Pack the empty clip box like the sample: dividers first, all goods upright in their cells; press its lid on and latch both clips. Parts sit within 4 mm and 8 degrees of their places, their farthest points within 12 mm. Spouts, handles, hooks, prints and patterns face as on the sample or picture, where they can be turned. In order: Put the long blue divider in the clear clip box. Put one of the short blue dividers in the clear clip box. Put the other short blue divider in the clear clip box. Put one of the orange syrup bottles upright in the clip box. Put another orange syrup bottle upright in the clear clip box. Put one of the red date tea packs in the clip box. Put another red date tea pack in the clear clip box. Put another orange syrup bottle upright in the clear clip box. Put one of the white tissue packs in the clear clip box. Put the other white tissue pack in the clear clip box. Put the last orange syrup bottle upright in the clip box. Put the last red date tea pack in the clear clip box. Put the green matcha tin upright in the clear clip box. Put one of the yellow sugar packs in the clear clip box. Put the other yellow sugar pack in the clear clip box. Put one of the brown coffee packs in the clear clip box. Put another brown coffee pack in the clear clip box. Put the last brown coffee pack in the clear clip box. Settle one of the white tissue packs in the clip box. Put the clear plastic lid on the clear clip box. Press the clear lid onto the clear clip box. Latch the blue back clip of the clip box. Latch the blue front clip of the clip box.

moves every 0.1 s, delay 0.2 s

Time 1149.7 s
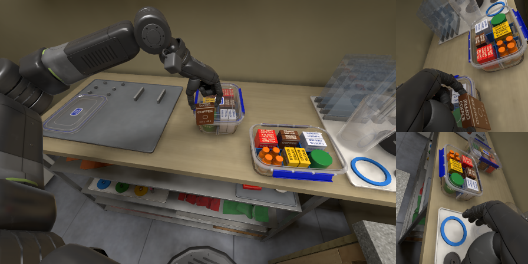C548 R646578286500600500418500557096t515488623i521606624m504606625r487607622l472604602e632549212 L507572341500600500403500474032t512485625i522419626m506457574r490460566l479461560e409541318 E519543

L568500485501506500500e563492517
L568500486501506499500e562494512
L568501486500506499500
L568500486500506499500
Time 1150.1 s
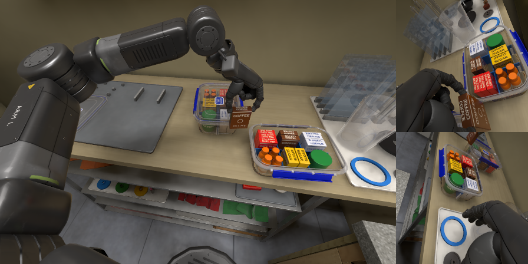C548 R646578286500600500418500557096t515488623i521606624m504606625r487607622l472604602e632549211 L533573335499600500402499482032t512485625i522419626m506457574r490460566l479461560e433538325 E519543

L566500486500506499500
L564502486501506499500e563499493
L554507488501505499500
L541513491501504499500
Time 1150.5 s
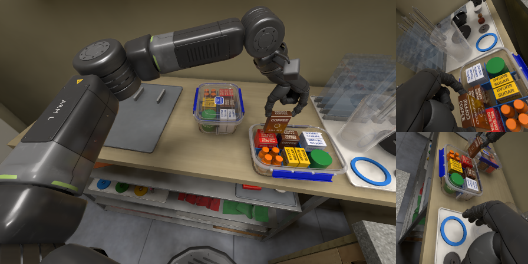C548 R646578286500600500418500557096t515488623i521606624m504606625r487607622l472604602e631549211 L559574330500600499401500490032t512485625i522419626m506457574r490460566l479461560e458538325 E519543

L522517496
L508516499
L499510501
hold
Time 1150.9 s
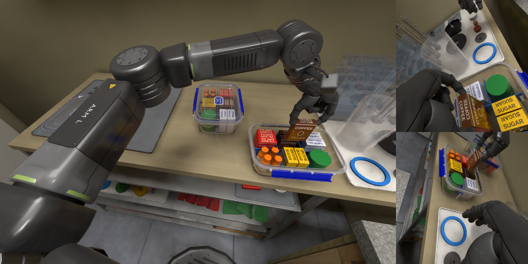C548 R646578286500600500418500557096t515488623i521606624m504606625r487607622l472604602e631549211 L570580328500600500400500493032t512485625i522419626m506457574r490460566l479461560e468541323 E519543

hold
hold
L499499499
hold
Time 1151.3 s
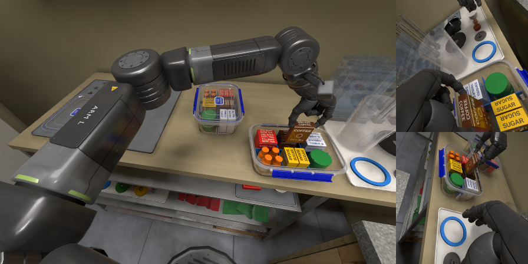C548 R646578286500600500418500557096t515488623i521606624m504606625r487607622l472604602e631549211 L570581328500600500400500493032t512485625i522419626m506457574r490460566l479461560e468542323 E519543

L498499499
L497498499
L497498499
hold
hold
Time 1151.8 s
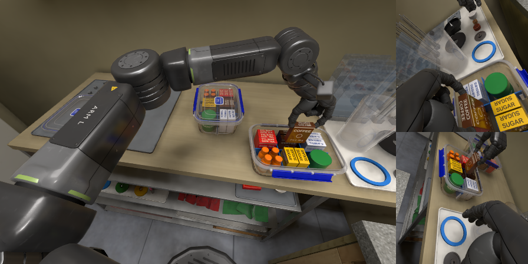C548 R646578286500600500418500557096t515488623i521606624m504606625r487607622l472604602e631549211 L570581328500600500400500493032t512485625i522419626m506457574r490460566l479461560e468542323 E519543

L498501499500501501500
L497505498499501502500
L497511498
L497516499
L498522500
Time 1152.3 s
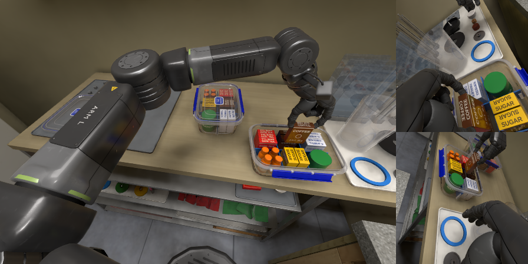C548 R646578286500600500418500557096t515488623i521606624m504606625r487607622l472604602e631549211 L570582328499600500400499494032t512485625i522419626m506457574r490460566l479461560e468543323 E519543

L499527501e501513501
L499531500e501514501
L499530500e501514500
L499525500
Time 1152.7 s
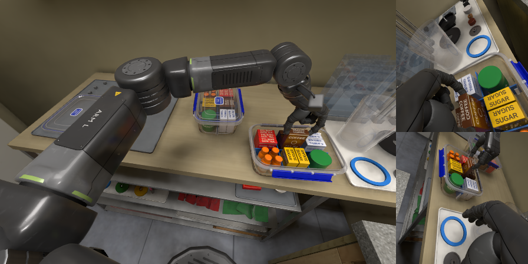C548 R646578286500600500418500557096t515488623i521606624m504606625r487607622l472604602e631549211 L569591328498600499400498494032t512485625i522419626m506457574r490460566l479461560e468547324 E519543

L499518500
L499510499
hold
hold
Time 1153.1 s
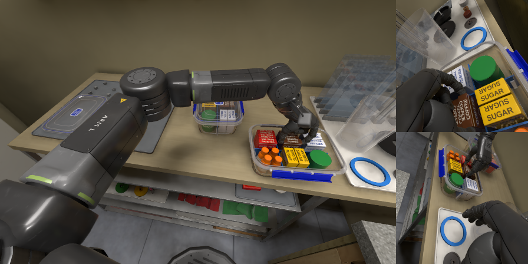C548 R646578286500600500418500557096t515488623i521606624m504606625r487607622l472604602e631549211 L569601328498600499400498494032t512485625i522419626m506457574r490460566l479461560e468552324 E519543

hold
Lt500501500i499502500
L498500500t500501500i500501500
Li500499500
Lt500501500i501498500
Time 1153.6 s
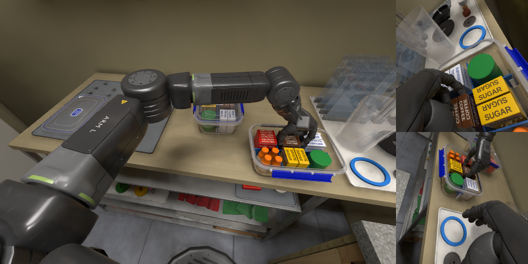C548 R646578286500600500418500557096t515488623i521606624m504606625r487607622l472604602e631549211 L570601328498600499400498494033t512486625i522419626m506457574r490460566l479461560e468552324 E519543

L499499499
L499497499
L499492499
L499486499t501502500i499500500
